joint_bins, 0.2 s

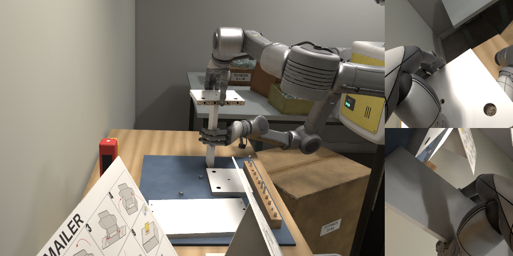R joints 0 18 -11 113 -129 19 59, 606 -142 127, 99 -16 4, 16 99 1, 23, tips 15 27 131, 25 72 133, 7 61 133, -10 69 128. L joints 91 36 -69 105 97 -55 2, 563 -121 274, -3 -3 -100, -7 100 -2, 104, tips 8 19 128, 25 -123 128, 6 -123 129, -11 -122 126. Torso joints 682. Base. Camera 805 1023 590, -13 -93 -35, -99 12 6

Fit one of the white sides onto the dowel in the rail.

128 128 128 128 128 128 128 20 128 128 128 128 128 128 128 128 128 128 128 128 128 128 128 127 129 127 127 255 128 128 128 128 128 128 128 128 128 128 128 128 128 128 128 128
